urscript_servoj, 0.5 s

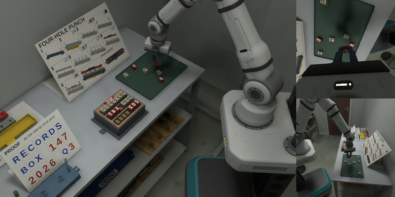R joints 37 32 113 -6 34 -106, 450 -308 875, -1 -6 -100, -96 28 -1, 21. Torso joints 490. Base. Camera 440 863 1948, 3 -66 -75, -100 -5 1
servoj([0.6439, 0.5615, 1.9642, -0.0976, 0.5851, -1.8478])
rq_move(207)
set_torso([0.490])
set_base([0.000, 0.000, 0.0000])

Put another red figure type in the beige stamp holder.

servoj([0.3128, 0.5348, 2.0221, -0.2064, 0.5600, -1.2486])
rq_move(255)
set_base([0.000, 0.000, -0.0001])
